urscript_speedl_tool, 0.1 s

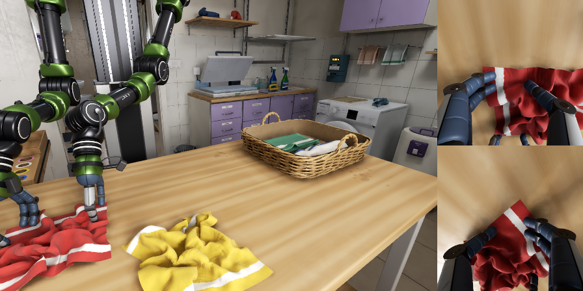R -458 366 407, 6 100 0, 1 0 100, 45, tips 0 -31 145, 12 30 147, -12 31 146. L -318 365 485, -6 100 -2, 36 0 -93, 46, tips 0 32 146, 12 -32 147, -12 -31 147. Base. Camera 1263, 0 36 93, 100 0 0

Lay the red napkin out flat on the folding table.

speedl(in_tool([0.000, 0.000, 0.000, 0.00, 0.00, 0.00]), a=5) # right
rq_move(163) # right
set_thumb([0.000, 0.000, 0.000]) # right
set_index([0.000, 0.000, 0.000]) # right
set_middle([0.000, 0.000, 0.000]) # right
speedl(in_tool([0.000, 0.000, 0.000, 0.00, 0.00, 0.00]), a=5) # left
rq_move(161) # left
set_thumb([0.000, 0.000, 0.000]) # left
set_index([0.000, 0.000, 0.000]) # left
set_middle([0.000, 0.000, 0.000]) # left
set_base([0.000, 0.000, 0.00])
